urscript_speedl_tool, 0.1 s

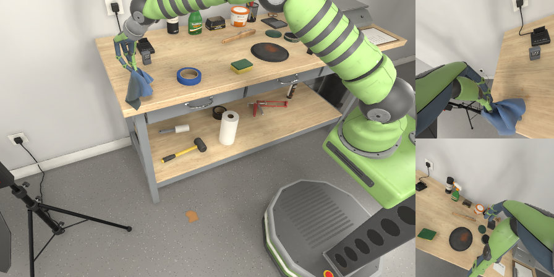R 435 122 1114, 0 100 0, -44 0 90, 118, tips 15 -28 141, 23 110 144, 6 110 144. L -252 499 802, 0 100 0, 88 0 -48, 0, tips 14 -22 147, 22 -37 142, 4 -37 142. Camera 1545, 4 74 68, 100 -6 0

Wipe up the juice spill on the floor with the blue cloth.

speedl(in_tool([0.001, 0.000, 0.000, 0.00, 0.00, 0.00]), a=5) # right
rq_move(0) # right
set_thumb([0.000, 0.000, 0.000]) # right
set_index([0.000, 0.000, 0.000]) # right
set_middle([0.000, 0.000, 0.000]) # right
speedl(in_tool([0.119, -0.010, 0.165, 0.11, 0.01, -0.01]), a=5) # left
rq_move(255) # left
set_thumb([0.000, 0.000, 0.000]) # left
set_index([0.000, 0.000, 0.000]) # left
set_middle([0.000, 0.000, 0.000]) # left
